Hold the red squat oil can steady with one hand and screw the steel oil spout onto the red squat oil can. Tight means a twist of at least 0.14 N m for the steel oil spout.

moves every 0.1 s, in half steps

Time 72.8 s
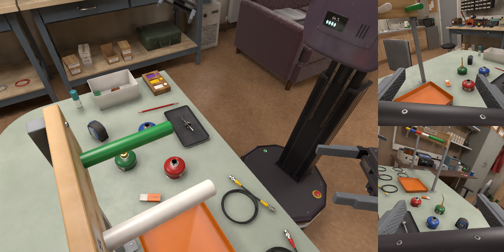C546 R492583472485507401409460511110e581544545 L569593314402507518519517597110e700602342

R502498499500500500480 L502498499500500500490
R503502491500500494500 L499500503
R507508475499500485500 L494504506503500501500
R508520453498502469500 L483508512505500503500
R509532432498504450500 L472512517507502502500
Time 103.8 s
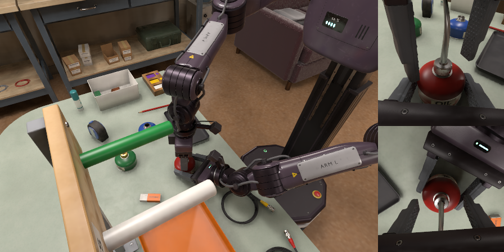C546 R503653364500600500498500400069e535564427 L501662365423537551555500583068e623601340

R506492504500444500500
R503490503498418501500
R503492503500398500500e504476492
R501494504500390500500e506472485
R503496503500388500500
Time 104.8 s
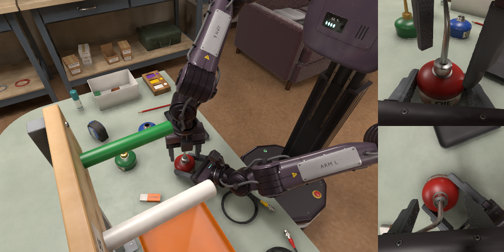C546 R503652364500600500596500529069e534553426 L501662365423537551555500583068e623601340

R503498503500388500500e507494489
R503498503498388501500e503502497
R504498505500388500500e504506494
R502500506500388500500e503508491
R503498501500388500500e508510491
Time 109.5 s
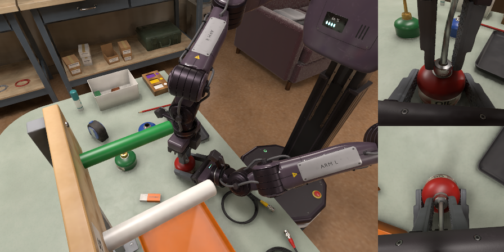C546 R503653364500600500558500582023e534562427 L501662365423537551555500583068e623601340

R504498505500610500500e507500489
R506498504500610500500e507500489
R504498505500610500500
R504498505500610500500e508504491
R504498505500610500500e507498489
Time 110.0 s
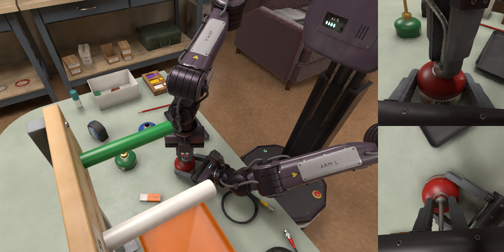C546 R503654364500600500599500490023e534562427 L501662365423537551555500583068e623601340

R504498505500610500500
R504498505500606500500e508504491
R504498505500596500500
R504498505500582500500e507502489
R504498505500566500500
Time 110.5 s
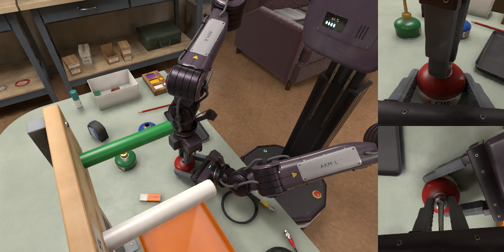C546 R503654364500600500550500414023e534562428 L501662365423537552556500583068e623601340

R504498505500554500500
R504498505500546500500
R502498506500542500500
R501498504500538500500
R501498504501532502500
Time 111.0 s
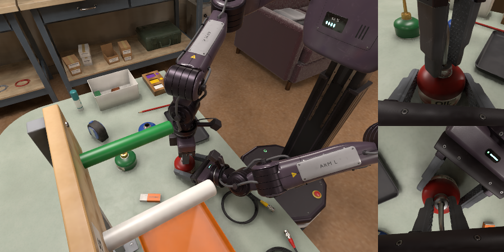C546 R503654364500600500510500400023e534564428 L500662365423537552556500583068e623601340

R503498503501520502500
R504498505
hold
hold
R503498503500502500527 L502498499500498500522
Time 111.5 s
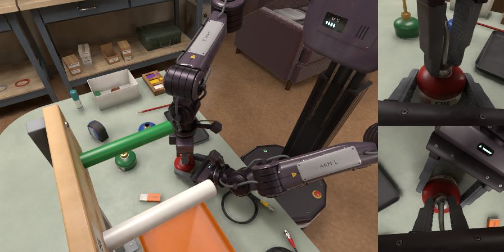C546 R503654364500600500502500400023e534564428 L501662365423537552556500583068e623601340

hold
R504498505
hold
R503498503500500500500
hold
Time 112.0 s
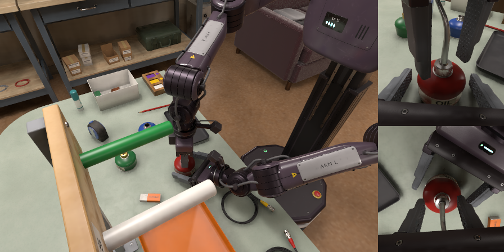C546 R503654364500600500501500400050e534564428 L500662365423537551555500583090e623601340

R505496503500500500504 L504496501500500500510
R505484503 L513492496
R503466503 L523486488
R504442505 L539474479
R506422504498500501526e485458518 L553462470
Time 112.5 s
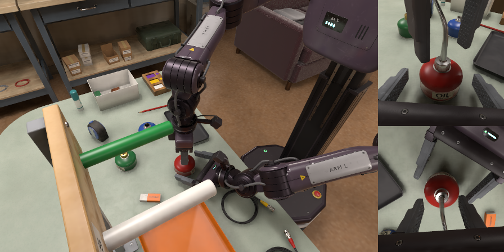C546 R503647364500600500501500400054e532561429 L505659362423537551555500583100e629601335

R506412506486500502500e462462552 L560452464
R505412509475500506500e453476589 L560444464
R502426514463500508500e454494616 L551438471
R503444516454500509500 L543442478
R504458520454500509500 L530456482
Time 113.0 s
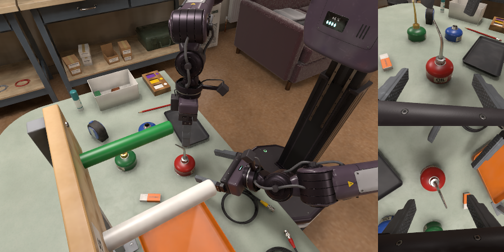C546 R504626366494596473502473404080e520556457 L520645353423538551555500584100e647598324

R507466523459500509500 L517470488
R508480525470500505500 L507484496
R507490523482500504500 L504494499
R506496513
hold
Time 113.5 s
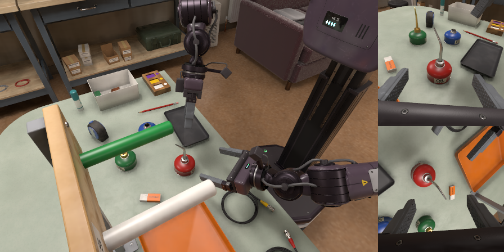C546 R505621371489587452504452413080e520560479 L522641351423537551555500583100e650596322

hold
hold
hold
hold
R501498502 L501498502
R498500501
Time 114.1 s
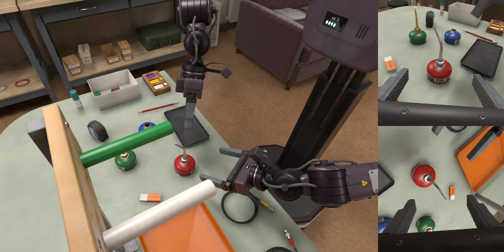C546 R505621371489587452504452412080e520560479 L522641351423537551555500583100e650596322

L501498502
hold
hold
hold
hold
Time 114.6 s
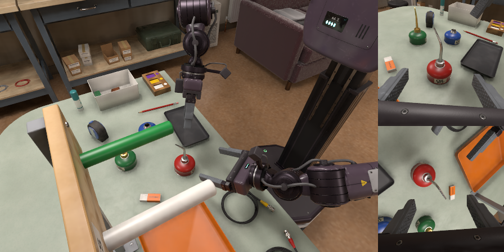C546 R504621371489587452504452412080e520560479 L522641351423537551555500583100e650596322

hold
hold
hold
hold
hold
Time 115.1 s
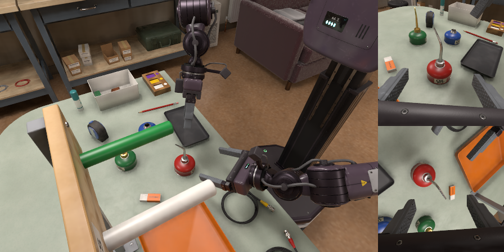C546 R504621371489587452504452412080e520560479 L522641351423537551555500583100e650596322

done
